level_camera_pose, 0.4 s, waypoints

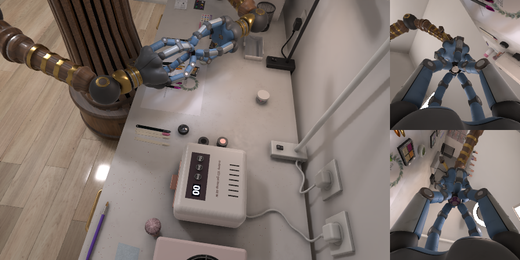R 10 533 637, 80 0 61, 23 -92 -30, 29, tips 0 -25 179, 24 -1 179, 0 23 178, -24 0 179. L 38 532 658, -80 1 -61, 10 99 -13, 26, tips 0 23 179, 23 0 179, 0 -23 179, -22 0 179. Camera 1442, 6 84 54, 100 -7 0
R502633409580500561523408470029t500500500i500500500m500500500r500500500 L509633415420501439510599487026t500500500i500500500m500500500r500500500

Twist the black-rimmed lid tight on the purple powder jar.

R504633410580500561523408470013t500510495i485500492m500484491r514501492 L508633414420501439510599487026m500501500
